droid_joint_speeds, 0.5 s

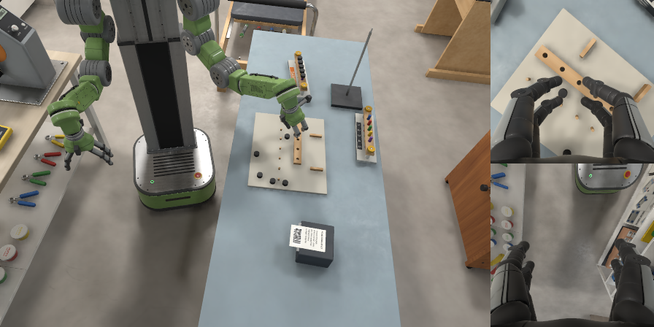R joints 11 -32 78 68 117 152 16, 421 -264 63, 0 0 -100, 0 100 0, 126, tips 18 -74 147, 18 74 147, -18 74 147, -18 -74 147. L joints 35 -7 60 63 103 142 -78, 397 523 85, -12 33 -94, 93 36 0, 30, tips 18 22 147, 18 -23 147, -18 -23 147, -18 23 147. Torso joints 668. Base. Camera 1263 101 1143, -56 15 -82, 19 98 5

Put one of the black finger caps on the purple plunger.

[0.01, -0.02, 0.01, 0.02, 0.00, 0.00, -0.01, 0.00, 0.000, 0.000, 0.000, 0.000, 0.000, 0.000, 0.000, 0.000, 0.000, 0.000, 0.000, 0.000, 0.00, -0.02, 0.02, 0.01, 0.00, 0.01, -0.01, 0.77, 0.000, 0.000, 0.000, 0.000, 0.000, 0.000, 0.000, 0.000, 0.000, 0.000, 0.000, 0.000, 0.000, -0.046, -0.014, 0.000]
